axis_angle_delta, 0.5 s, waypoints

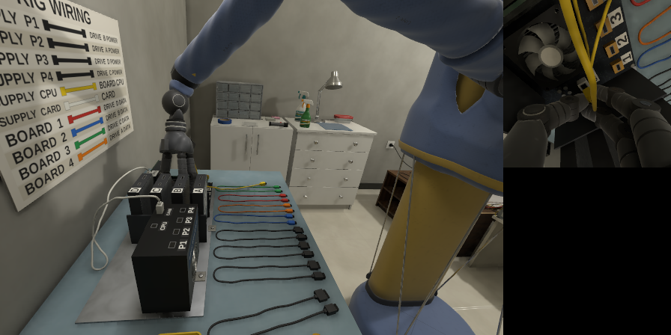R 18 -1065 873, 37 4 -93, 47 85 22, 0, tips 0 -9 175, 15 16 178, -15 2 176. Base. Camera 622 -898 1231, -91 9 -41, 6 100 7

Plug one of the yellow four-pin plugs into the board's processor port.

position: 0.0 -0.4 -0.4; rotation: 0.93 0.34 0.13 3.0; gripper: 0.0; thumb: 0.0 1.4 -0.7; index: 0.0 -1.3 -0.5; middle: 0.0 -0.8 -0.4
base: 0.0 0.0 0.0
